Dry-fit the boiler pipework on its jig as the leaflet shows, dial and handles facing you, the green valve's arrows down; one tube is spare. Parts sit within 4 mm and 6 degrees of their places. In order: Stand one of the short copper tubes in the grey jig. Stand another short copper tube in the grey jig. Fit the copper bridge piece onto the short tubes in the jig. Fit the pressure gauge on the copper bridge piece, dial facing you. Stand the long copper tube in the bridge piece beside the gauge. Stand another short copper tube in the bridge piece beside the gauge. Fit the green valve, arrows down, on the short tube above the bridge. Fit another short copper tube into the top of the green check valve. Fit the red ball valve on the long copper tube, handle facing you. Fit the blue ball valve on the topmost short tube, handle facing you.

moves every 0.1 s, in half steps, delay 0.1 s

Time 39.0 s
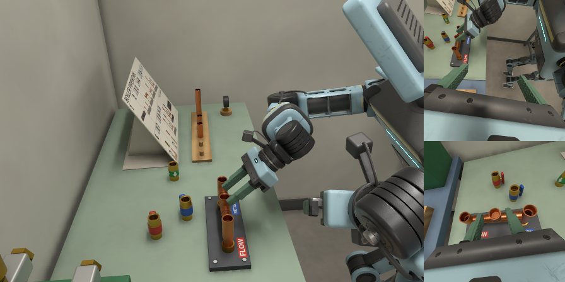C531 R509643421424564487483500598053e558625504 L554601357508567574599500489110e598618291

R511486599500502500500e526490593
R505490605
R503494605500502500500
R502496608
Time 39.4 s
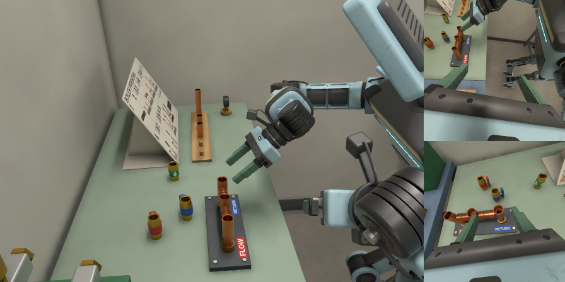C531 R512639441424564487483500599072e563623522 L554600358508567574599500489110e598618291

R501496606500502500500
R501496606e563492586
R503498605500502500500e570488587
R503496605501502502500e576488579
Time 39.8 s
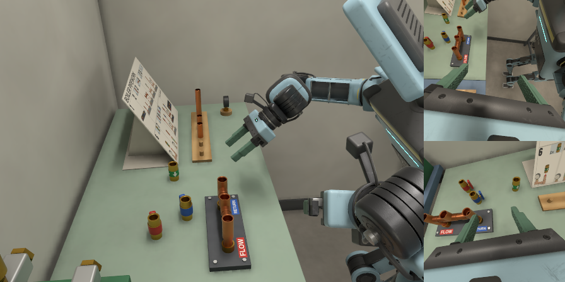C531 R512638465424564488485500599072e576623543 L554600357508567574599500489110e598618291

R501496606501502502500e581488572
R501498606e587486566
R503500605500502500500
R502500608500504500500
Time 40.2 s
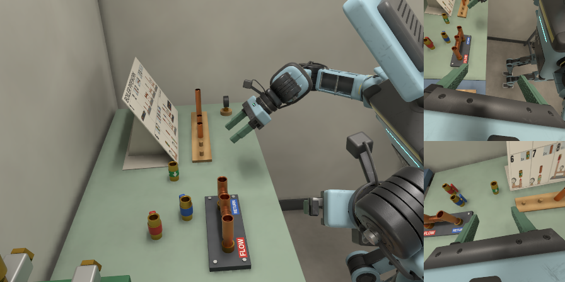C531 R513637488423563489486500599072e594620559 L554600357508567574599500489110e598618291

R502500608
R501502606
R503502605499502503500
R503504605
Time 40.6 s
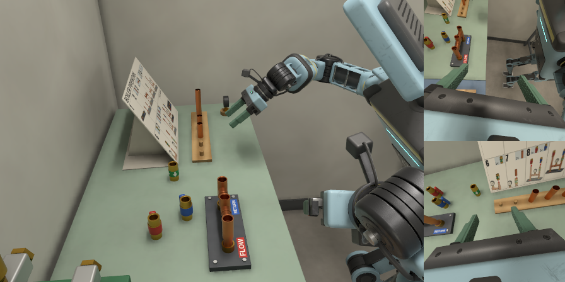C531 R513637512423563490487500599072e612616569 L554601357508567574599500489110e598618291

R501504606500502500500
R501506606500502500500
R501508606
R501508606500502500500
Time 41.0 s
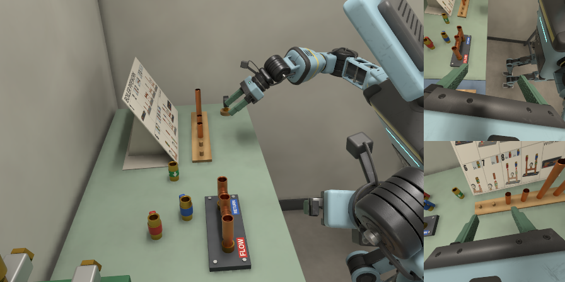C531 R514638535422562491489500599072e627612572 L554600357508567574599500489110e598618291

R501508606501504502500
R503512605
R503514605500502500500
R502512604500502500500
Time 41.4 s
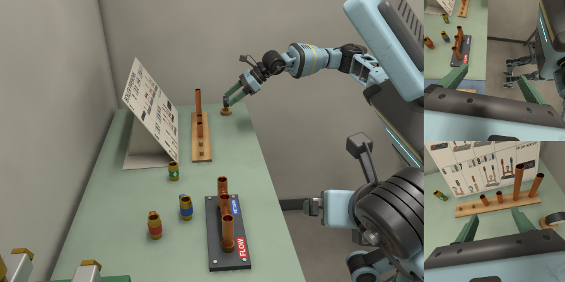C531 R514640559421561493491500600072e634609573 L554600357508567574599500489110e598618291

R501512606
R501512606501502502500
R502514599
R501518589500502500500
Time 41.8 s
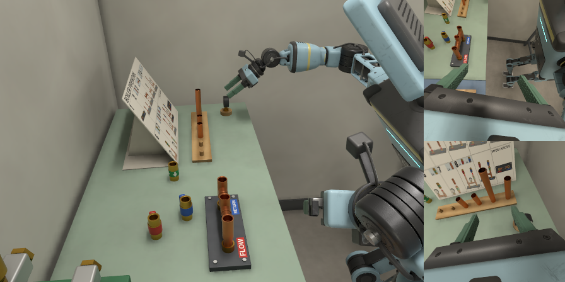C531 R515643582421561493492500600072e635609573 L554600357508567574599500489110e598618291

R501522564500502500500
R501524538
R501518518
hold
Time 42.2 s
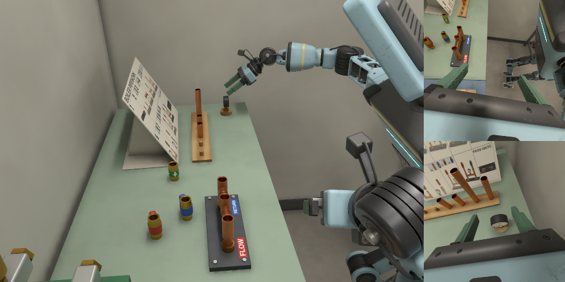C531 R515648597421561494493500600072e631612573 L554600357508567574599500489110e598618291

R501500502
hold
hold
hold
R496522497
